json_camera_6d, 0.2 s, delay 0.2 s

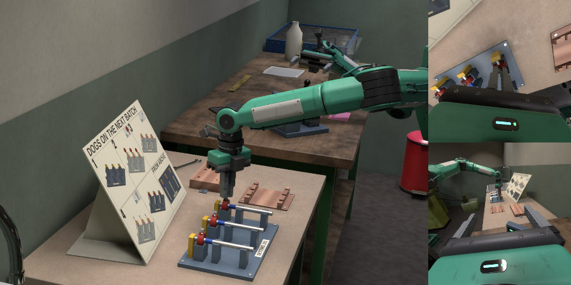R 334 -269 2408, -40 35 -85, -91 -25 33, 110. L 33 133 1803, -6 94 33, 80 -15 58, 8. Base. Camera 812, 6 -94 -33
{"right": {"position": [0.334, -0.269, 2.408], "rotation": [0.096, -0.905, -0.414, -0.913, -0.246, 0.325], "gripper": 0.110}, "left": {"position": [0.033, 0.133, 1.803], "rotation": [-0.598, -0.302, 0.743, 0.799, -0.150, 0.582], "gripper": 0.008}, "base": [0.000, 0.000, 0.000]}

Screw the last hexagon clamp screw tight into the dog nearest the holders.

{"right": {"position": [0.333, -0.269, 2.408], "rotation": [0.098, -0.905, -0.414, -0.913, -0.247, 0.325], "gripper": 0.110}, "left": {"position": [0.032, 0.134, 1.802], "rotation": [0.220, -0.304, 0.927, 0.974, 0.128, -0.189], "gripper": 0.000}, "base": [0.000, 0.000, 0.000]}
